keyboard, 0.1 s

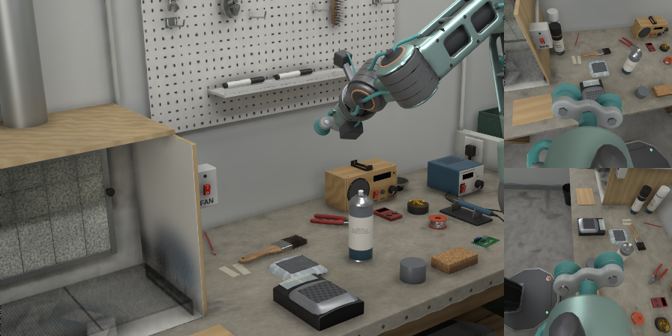R 584 324 1691, -74 60 -31, -56 -30 77, 40. L 140 356 1323, -27 58 77, 96 15 22, 40. Camera 848, -1 31 95, 100 4 0

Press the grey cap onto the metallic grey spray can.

L> a4 f13 w10 k2 e2 j2
